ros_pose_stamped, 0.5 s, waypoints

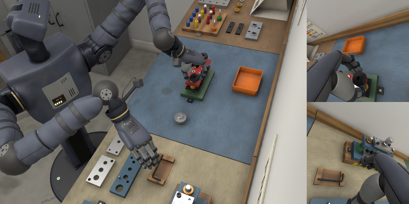R 572 37 153, 0 0 -100, 100 0 0, 96, tips 15 -12 123, 21 106 124, 4 106 125, -13 107 122, -28 104 102. L 465 396 132, 0 0 -100, -52 -86 0, 31, tips 15 -24 124, 24 -70 125, 6 -70 124, -10 -43 56, -22 -41 51. Camera 1002 -218 915, -54 40 -74, 68 73 -10
right_pose: {position: {x: 0.5725, y: 0.0368, z: 0.1527}, orientation: {x: 0.707, y: 0.707, z: 0.000, w: 0.000}}
right_gripper: {position: 0.0960}
right_thumb: {thumb_x: 0.0149, thumb_y: -0.0120, thumb_z: 0.1231}
right_index: {index_x: 0.0211, index_y: 0.1056, index_z: 0.1242}
right_middle: {middle_x: 0.0039, middle_y: 0.1063, middle_z: 0.1253}
right_ring: {ring_x: -0.0126, ring_y: 0.1067, ring_z: 0.1216}
right_little: {little_x: -0.0282, little_y: 0.1043, little_z: 0.1022}
left_pose: {position: {x: 0.4648, y: 0.3959, z: 0.1317}, orientation: {x: 0.963, y: -0.268, z: -0.001, w: 0.000}}
left_gripper: {position: 0.0311}
left_thumb: {thumb_x: 0.0149, thumb_y: -0.0237, thumb_z: 0.1237}
left_index: {index_x: 0.0235, index_y: -0.0698, index_z: 0.1247}
left_middle: {middle_x: 0.0062, middle_y: -0.0697, middle_z: 0.1243}
left_ring: {ring_x: -0.0099, ring_y: -0.0429, ring_z: 0.0562}
left_little: {little_x: -0.0217, little_y: -0.0414, little_z: 0.0511}

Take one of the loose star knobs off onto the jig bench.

right_pose: {position: {x: 0.5729, y: 0.0369, z: 0.1523}, orientation: {x: 0.707, y: 0.707, z: 0.000, w: 0.000}}
left_pose: {position: {x: 0.5416, y: 0.3405, z: 0.0858}, orientation: {x: 0.898, y: -0.440, z: 0.001, w: 0.000}}
left_gripper: {position: 0.0157}
left_thumb: {thumb_x: 0.0170, thumb_y: -0.0428, thumb_z: 0.1197}
left_index: {index_x: 0.0225, index_y: -0.0599, index_z: 0.1228}
left_middle: {middle_x: 0.0061, middle_y: -0.0622, middle_z: 0.1223}
left_ring: {ring_x: -0.0101, ring_y: -0.0428, ring_z: 0.0560}
left_little: {little_x: -0.0212, little_y: -0.0407, little_z: 0.0517}
